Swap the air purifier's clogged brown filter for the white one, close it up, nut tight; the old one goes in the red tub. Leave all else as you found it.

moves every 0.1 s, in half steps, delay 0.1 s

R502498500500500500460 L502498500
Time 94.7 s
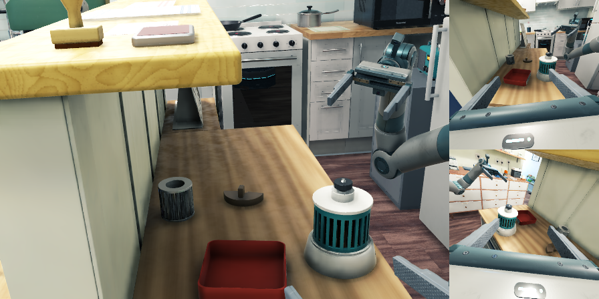C520 R573574510439530427421489561128e624636575 L531583364479520596597491523128e605629293

R496502492506500496460 L509502516498500500500
R483506483514500489460 L516510541492500500500
R469512469521500483464 L527518573488498501500
R460516460529500477500 L537526596484498499500
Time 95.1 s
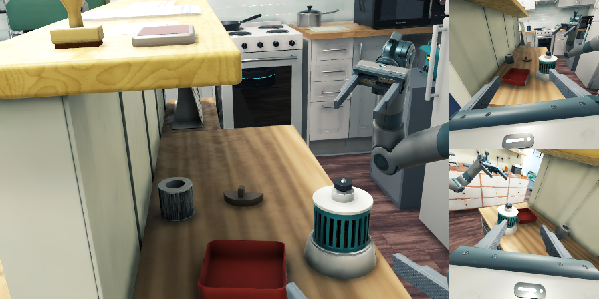C520 R571575507441538429421489560055e623630579 L533585370479523595597491524128e605629293

R458516454531500477500 L539528604482498499500
R462516456531500477500 L539526598482498499500
R468514457527500479500e455384524 L534522588484498499500
R472514459525500479500e424410494 L534522584486498499500
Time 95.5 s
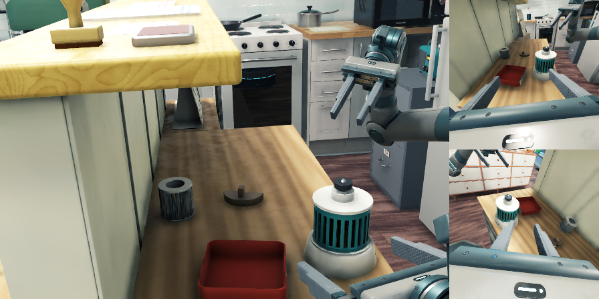C520 R564579500448558437419490558052e619608587 L539589387478533592596493526128e603629294

R474512455525500479500e399430473 L532522583486500499500
R476510453525500479500e382438452 L532522587486500499500
R475510443529500479500e375428440 L535524594484498499500
R475512435533500476500e379416436 L541528604482498499500
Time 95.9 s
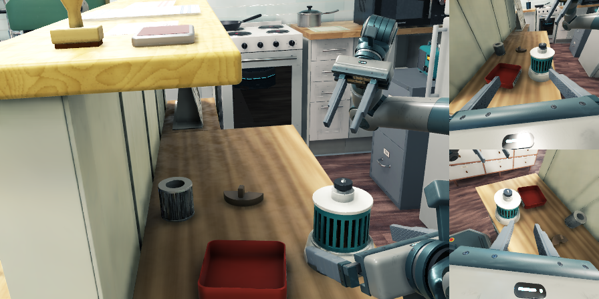C520 R559581493456571445418492557052e606599584 L543593399477540589596494527128e599628296

R477512427535500474500e384396425 L545530612482498501500
R480512423537500472500e394388423 L546530616480498499500
R484512419537500472500 L546530616480498499500
R486514417537500472500e411388404 L543528614480498499500
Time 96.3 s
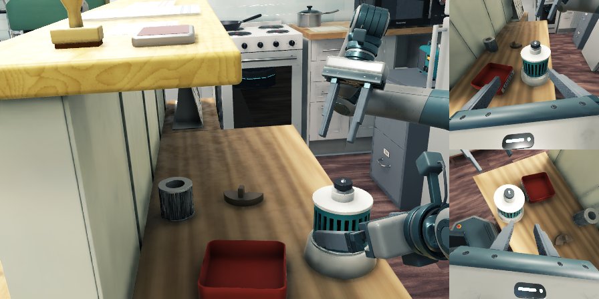C520 R555583481469587462417494555052e586582572 L550598418476550583596497529128e588626305

R490514412535500472500e423388400 L539526598484498499500
R492512410535500472500e439378401 L532518581486500501500
R498510406535500472500e445378386 L522510549492500500500
R499508404535500472500e454378378
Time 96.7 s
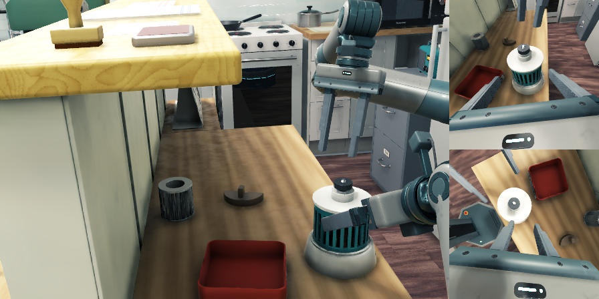C520 R553586466485597481416497554052e572563555 L556603435476558578595500530128e574623321

R502506412531500477500e466392383
R502504426523500481500e477416399
R504502454514500489500e487450435
hold
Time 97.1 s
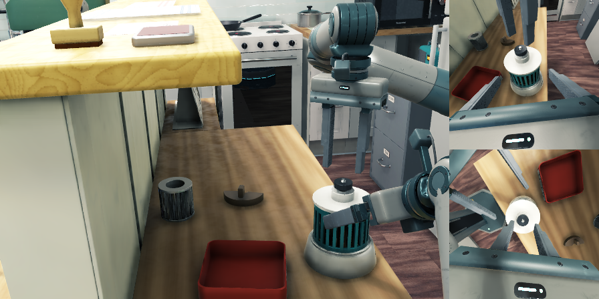C520 R552587451500600500415500553052e564542532 L557603436476558577595500530128e571623324

hold
hold
hold
R502498500500500500500
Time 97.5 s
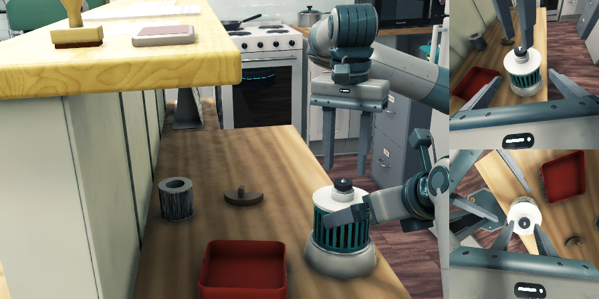C520 R553587451500600500415500553052e564541532 L557603436476559577595500530128e571623324

hold
hold
L504498502
hold
hold
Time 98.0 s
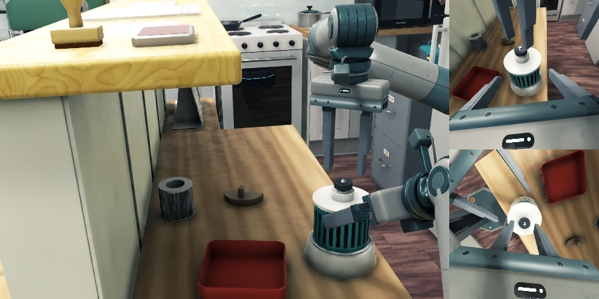C520 R552587451500600500415500553052e564541532 L557603436476558577595500530128e571623324

hold
R502500500500544500500e518462505 L497510516
R502500500500588500500 L492522532
R502496502500626500500 L488532545
R502496502500638500500e528450505 L488532547500500500494
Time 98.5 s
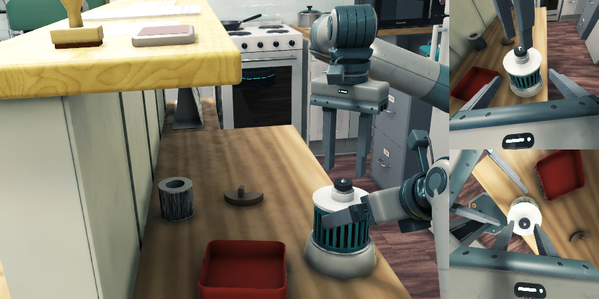C520 R552587450500600500434500576052e567534532 L556605439476559577595500530128e571625328

R500498502500642500500 L488532545
R500498500500642502500 L488530543
R502498500500644502500 L488530543
R504498500500642502500e528450497 L490528541
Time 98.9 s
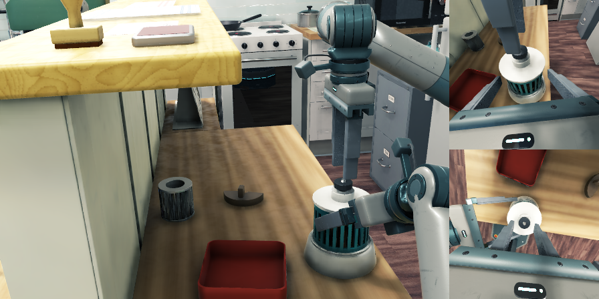C520 R552587451501600500500500600052e571528533 L554610446476559577595500530122e570629333

R504498500500640500500 L490528541
R502500500500634500500 L490526537
R502506500500608500500 L493518524
R502516500500582500500 L497508512500500500479
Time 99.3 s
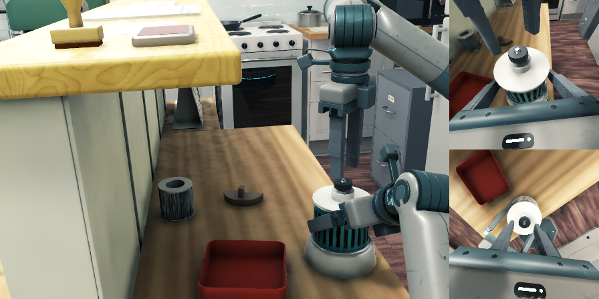C520 R552587451500600500579500561052e577518531 L552616454476559577595500530122e570633339

R502524500500560500500
R502530500500552500500
R502532502500550500500
R502530500500548502492
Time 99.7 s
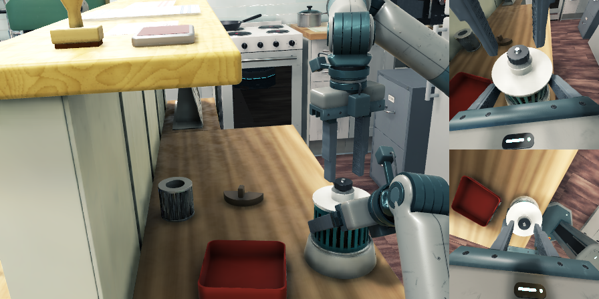C520 R552591451501600500595499531052e578517531 L551617454476559577595500530106e570633339

R502524500500548502500 L502498500500500500494
R502516500500546502500
R502508500500534500500
hold
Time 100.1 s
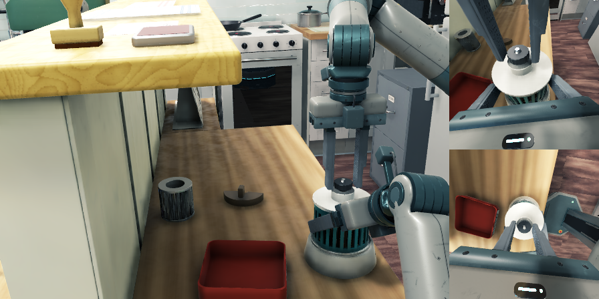C520 R552596451500600500600500503044e578515530 L551617454476559577595500530106e570633339

R502500500
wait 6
R504498500
hold
hold
hold
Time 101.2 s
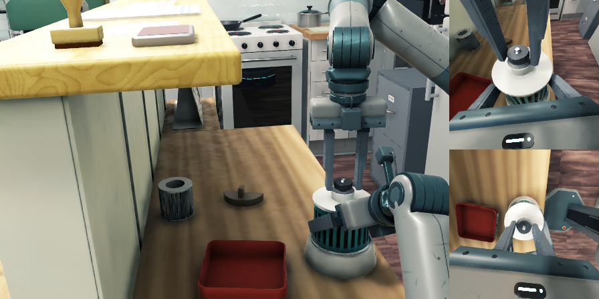C520 R552596451500600500600500495044e579515530 L551617454476559577595500530106e570633339

R504498502500500500480
hold
hold
hold
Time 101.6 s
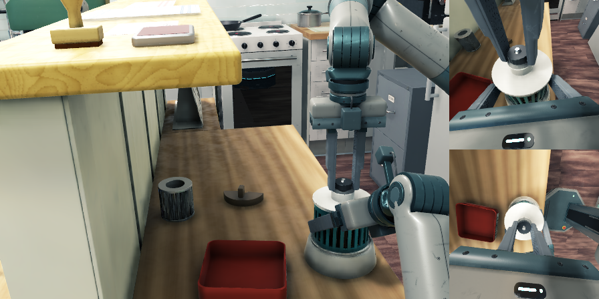C520 R552596451500600500600500495034e579515530 L551617454476559577595500530106e570633339

R504498500500492500500
R504498500500454500500e490516504 L502500500
R504498500500408500500 L502502500
R504498500500374500500
R504498502500360500500
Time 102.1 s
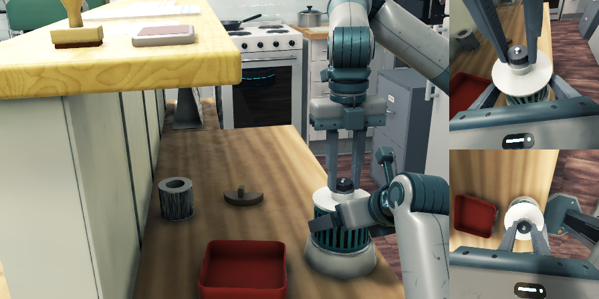C520 R552596451500600500599500516034e578517531 L551617454476559577595500530106e570633339

R504498500500356500500
R504498500500356500500e472552509
R502498500500356500500
R502498500500356500500
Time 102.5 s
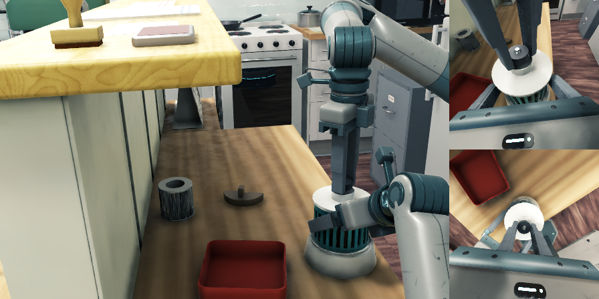C520 R552596451500600500547500588034e572527533 L551617454476559577595500530106e570633339

R502498500500356500500
R502498500500356500500e476548501
R502498500500356500500
R502498500500356500500
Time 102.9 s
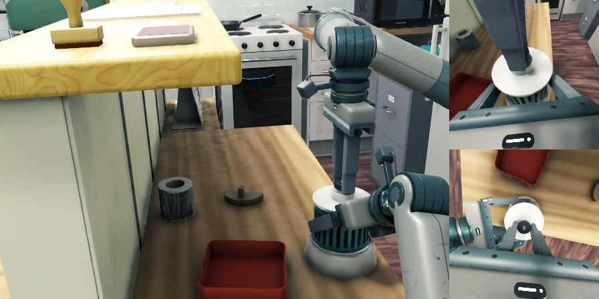C520 R552596451500600500465500594034e568535534 L551617454476559577595500530106e570633339

R502498498500356500500
R502498498500356500500e480542495
R504498498500356500500
R504498498500356500500
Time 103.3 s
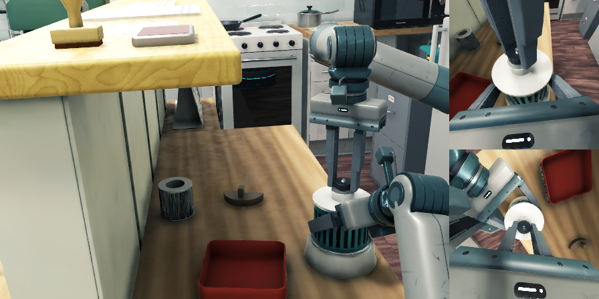C520 R552596451500600500411500546034e565541534 L551617454476559577595500530106e570633339

R504498498500356500500
R504498498500356500500
R504498498500358500500e483540489
R504498498500358500500
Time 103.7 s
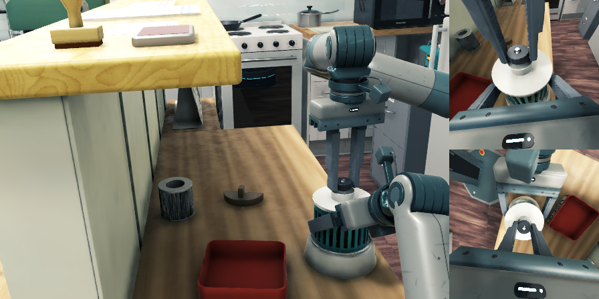C520 R552596451500600500410500456034e561550532 L551617454476559577595500530106e570633339

R504498498500356500500
R506498498500356500500
R506498498500356500500
R506498498500356500500e487536487
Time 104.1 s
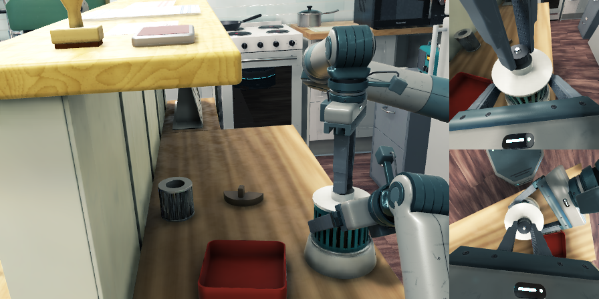C520 R552596451500600500473500404034e559557530 L551617454476559577595500530106e570633339

R506498500500356500500
R506498500500356500500
R506498500500360500500e496514494
R506498500500368500500e500502500
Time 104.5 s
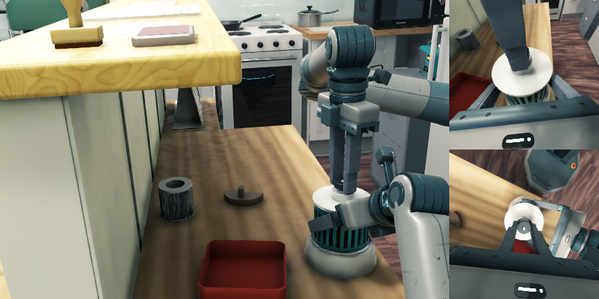C520 R552596451500600500553500415034e557562528 L551617454476559577595500530106e570633339

R506498500500402500500
R504498500500444500500
hold
hold
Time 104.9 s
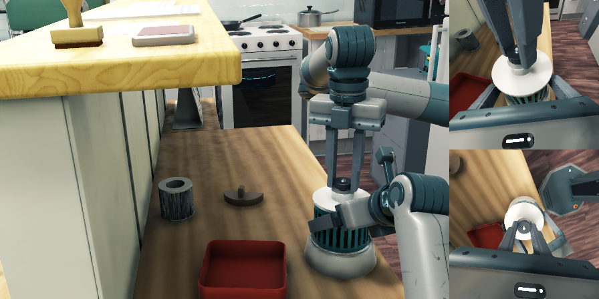C520 R552596451500600500588500453034e557561528 L551617454476559577595500530106e570633340

hold
R504498500500546500510e517450519
R504496500500592500500e525426527
R504496502500630500500
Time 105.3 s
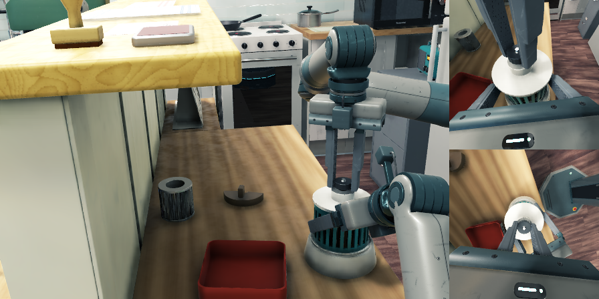C520 R552596451500600500583500445044e559555530 L551617454476559577595500530106e570633339

R504496502500642500500
R502500500500644500500
R502498500500644500500e516460509
R502498500500644500500
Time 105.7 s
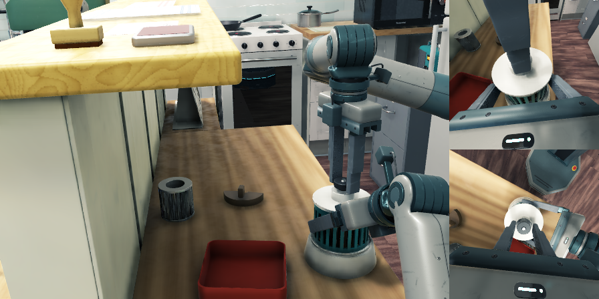C520 R553596451500600500517500401044e562547532 L551617454476559577595500530106e570633339

R502498500500644500500
R502498500500644500500e518460507
R500498500500644502500
R502498500500642502500
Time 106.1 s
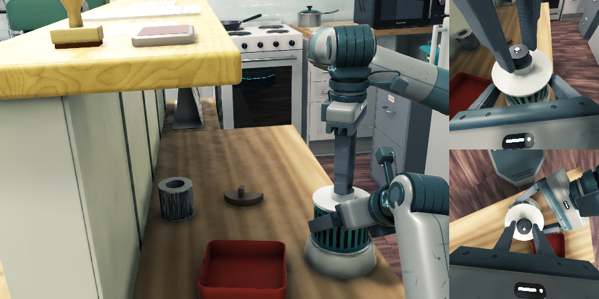C520 R553596451500600500447501415044e565542533 L551617454476559577595500530106e570633339

R502498500500642502500e520456503
R502498500498642500500
R502498500498644500500
R502498500498644500500e522458499
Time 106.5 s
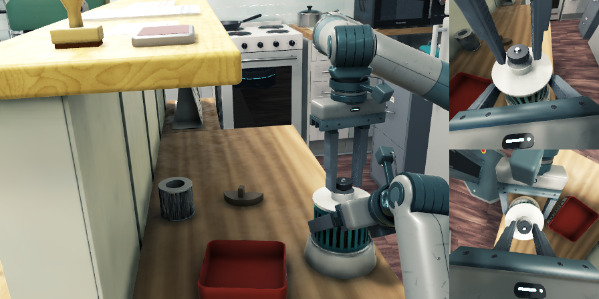C520 R552596451500600500402500483044e568534534 L551617454476559577595500530106e570633339

R502498500500644500500
R502498500500644500500
R502498500500644500500e525452489
R502498498500642500500
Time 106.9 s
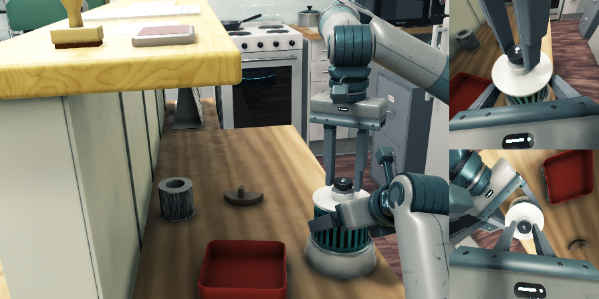C520 R553596451500600500421500562044e572527533 L551617454476559577595500530106e570633339

R502498498500642502500
R502498500500642500500
R502498502500644500500e531446481
R502498502500644500500
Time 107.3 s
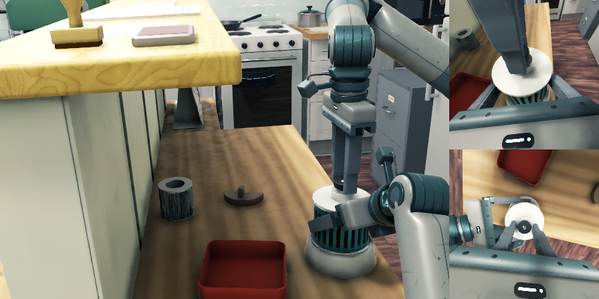C520 R553596451500600500493500600044e577518532 L551617454476559577595500530106e570633339

R502498500502644500500
R502498500502644500500
R502498500500642500500
R502498500500642502500e540444464
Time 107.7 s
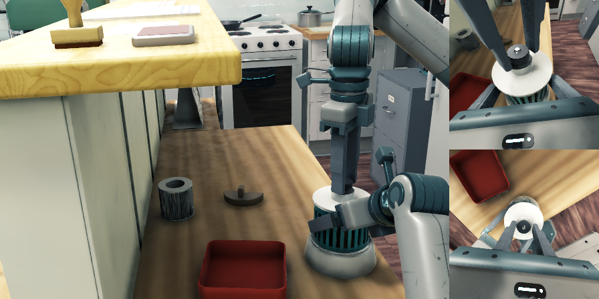C520 R553596451501600500570500572044e583508528 L551617454476559577595500530106e570633339

R502498500500634502500
R502498500500598500500
R502498500500546500484
R502498500500472500500
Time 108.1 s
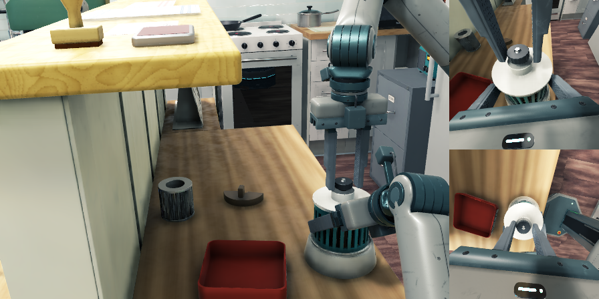C520 R553596451500600500600500503044e590499522 L551617454476559577595500530106e570633339

R500498500500412500500
R504498500500374500500
R504498500500358500500e455558532
R504498500500356500500
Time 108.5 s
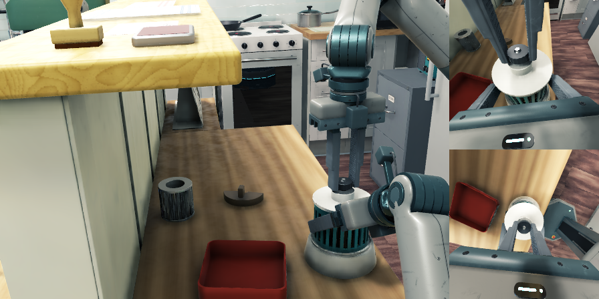C520 R552596451500600500590500544032e585506526 L551617454476559577595500530106e570633339

R504498500500356500500
R504498500500356500500
R502498500500356500500e463560522
R502498500500356500500
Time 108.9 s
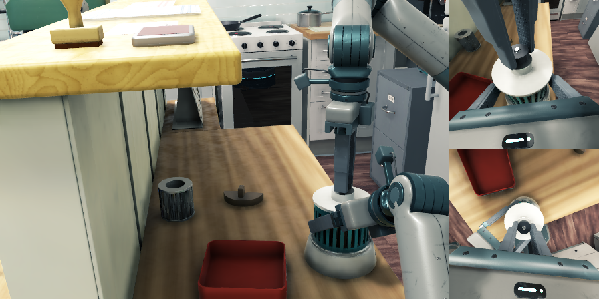C520 R552596451500600500537500593032e580513530 L551617454476559577595500530106e570633339

R502498500500356500500
R502498500500356500500e467556514
R502498498500356498500
R504498498500358498500e472550507
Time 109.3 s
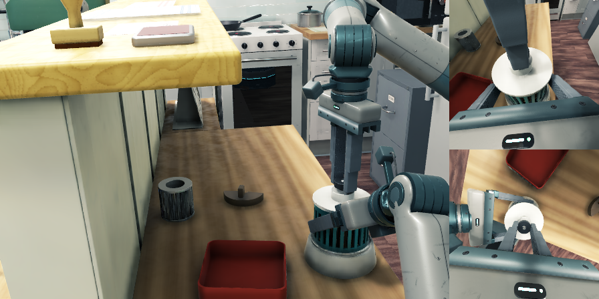C520 R552596451499600500456499590032e575522533 L551617454476559577595500530106e570633339

R504498498500358498500
R504498498500356498500
R504498498500356500500e474550501
R504498498500356500500
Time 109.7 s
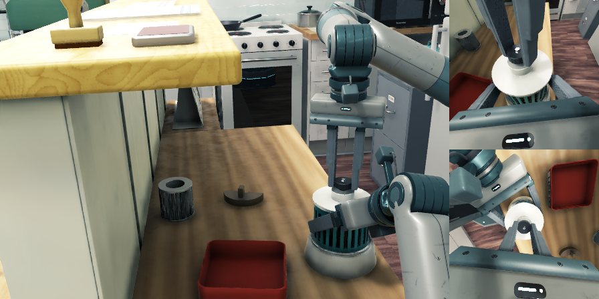C520 R552595451500600500404500527032e570531534 L551617454476559577595500530106e570633339

R504498498500356500500
R504498498500356500500e478546495
R504498498500356500500
R504498498500356500500
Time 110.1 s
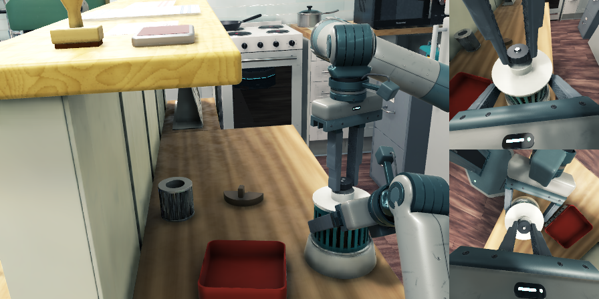C520 R552595451500600500415500447032e566539534 L551617454476559577595500530106e570633339

R504498498500356500500e480546493
R504498498500356500500
R504498498500356500500e484538491
R506498498500356500500
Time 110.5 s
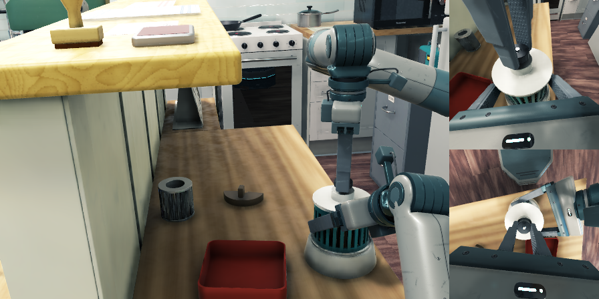C520 R552595451500600500494500400032e562547533 L551617454476559577595500530106e570633339

R506498500500356500500
R506498500500356500500
R504498500500364500500e485540489
R504500500500404500500
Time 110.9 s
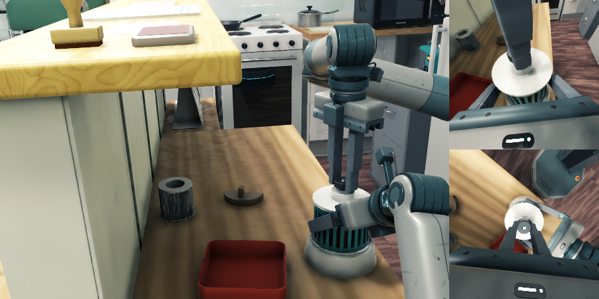C520 R552595451500600500570500428032e560554531 L551617454476559577595500530106e570633339

R504500500500448500500
hold
R504500500500496498500
hold
